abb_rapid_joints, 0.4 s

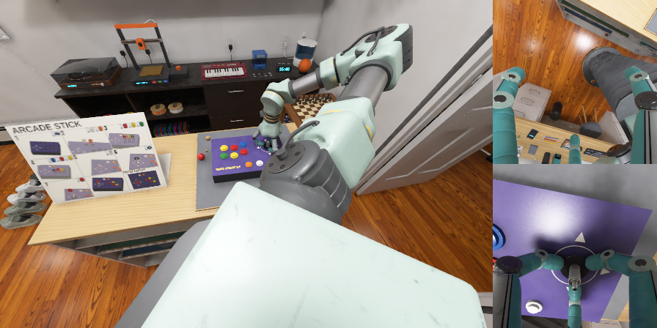R joints 46 109 -80 115 -109 65 -25, 212 -572 72, 0 0 -100, -96 -27 0, 34, tips 0 -25 132, 22 12 132, -21 12 132. L joints 133 40 -94 98 -106 139 -80, 402 206 472, 0 0 -100, 0 -100 0, 142, tips 0 82 147, 71 -41 147, -71 -41 147. Torso joints 398. Base. Head -62 52. Camera 59 -69 606, 28 -55 -79, -89 -46 0
T_ROB_R: MoveAbsJ [46.3,108.8,-80.2,115.3,-109.5,64.8,-25.1], vmax, fine, tool0;
T_ROB_R: g_MoveTo 33.7;
T_ROB_R: Set_thumb [0.0,-25.3,132.5];
T_ROB_R: Set_index [21.7,11.8,132.3];
T_ROB_R: Set_middle [-21.3,12.3,131.8];
T_ROB_L: MoveAbsJ [133.1,39.8,-93.8,97.7,-105.9,138.6,-79.9], vmax, fine, tool0;
T_ROB_L: g_MoveTo 142.1;
T_ROB_L: Set_thumb [0.0,82.0,146.6];
T_ROB_L: Set_index [71.1,-41.1,146.5];
T_ROB_L: Set_middle [-71.1,-41.1,146.5];
Set_torso [397.6];
Set_base [0.0,0.0,0.0];
Set_head [-62.4,51.8];

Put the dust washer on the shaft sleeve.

T_ROB_R: g_MoveTo 37.9;
T_ROB_R: Set_thumb [0.0,-27.8,132.6];
T_ROB_R: Set_index [24.3,13.3,132.6];
T_ROB_R: Set_middle [-23.3,13.8,132.0];
Set_head [-62.3,51.8];
